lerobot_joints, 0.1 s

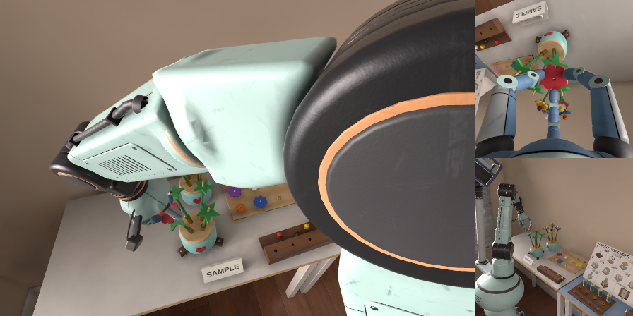R joints -46 13 105 -25 60 13, 360 268 1072, 19 -19 -96, 70 72 0, 36, tips 0 -25 146, 23 13 146, -24 13 147. Torso joints 281. Base. Head -16 46. Camera 50 187 1533, 67 -19 -72, -28 -96 0
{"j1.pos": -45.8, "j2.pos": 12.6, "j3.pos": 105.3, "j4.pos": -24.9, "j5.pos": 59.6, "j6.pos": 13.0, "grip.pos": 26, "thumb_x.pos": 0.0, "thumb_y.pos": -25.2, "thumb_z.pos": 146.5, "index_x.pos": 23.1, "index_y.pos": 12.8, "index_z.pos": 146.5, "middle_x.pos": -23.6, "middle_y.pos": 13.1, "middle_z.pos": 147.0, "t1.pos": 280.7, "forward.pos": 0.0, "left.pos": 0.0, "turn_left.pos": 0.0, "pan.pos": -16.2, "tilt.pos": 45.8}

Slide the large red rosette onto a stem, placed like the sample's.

{"j1.pos": -45.6, "j2.pos": 13.2, "j3.pos": 106.9, "j4.pos": -25.6, "j5.pos": 57.3, "j6.pos": 14.1, "grip.pos": 15, "thumb_x.pos": 0.0, "thumb_y.pos": -14.8, "thumb_z.pos": 142.8, "index_x.pos": 9.0, "index_y.pos": 4.9, "index_z.pos": 140.7, "middle_x.pos": -9.1, "middle_y.pos": 5.2, "middle_z.pos": 140.9, "t1.pos": 280.7, "forward.pos": 0.1, "left.pos": 0.0, "turn_left.pos": 0.0, "pan.pos": -16.1, "tilt.pos": 45.7}
